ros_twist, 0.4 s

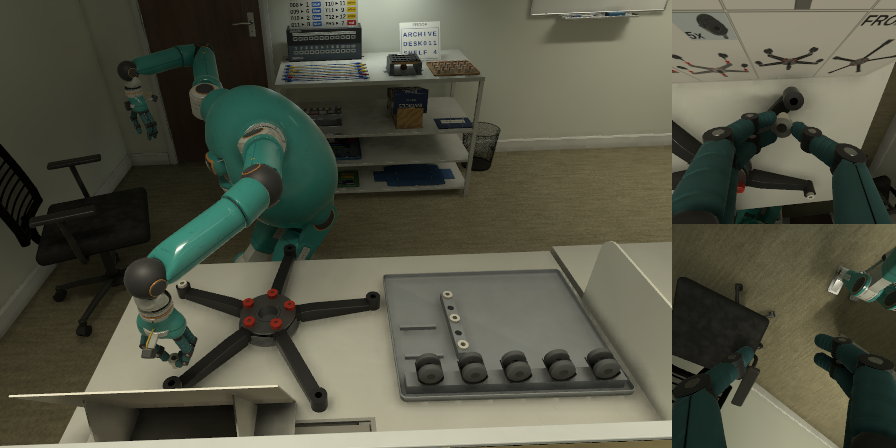R 284 -472 192, 1 0 -100, -35 94 0, 67, tips 0 -43 145, 12 41 147, -12 42 147. L 482 619 130, 1 -13 -99, 82 -56 8, 14, tips 0 16 145, 12 -16 147, -12 -15 146. Base. Camera 497 1335 872, -41 -71 -56, -85 52 -3

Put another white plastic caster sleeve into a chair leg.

right_twist: {linear: {x: 0.000, y: 0.000, z: 0.000}, angular: {x: 0.00, y: 0.00, z: 0.00}}
right_gripper: {position: 0.067}
right_thumb: {thumb_x: 0.000, thumb_y: 0.000, thumb_z: 0.000}
right_index: {index_x: 0.000, index_y: 0.000, index_z: 0.000}
right_middle: {middle_x: 0.000, middle_y: 0.000, middle_z: 0.000}
left_twist: {linear: {x: 0.016, y: -0.009, z: -0.024}, angular: {x: -0.12, y: 0.08, z: 0.53}}
left_gripper: {position: 0.000}
left_thumb: {thumb_x: 0.000, thumb_y: 0.000, thumb_z: 0.000}
left_index: {index_x: 0.000, index_y: 0.000, index_z: 0.000}
left_middle: {middle_x: 0.000, middle_y: 0.000, middle_z: 0.000}
cmd_vel: {linear: {x: 0.000, y: 0.000}, angular: {z: 0.000}}
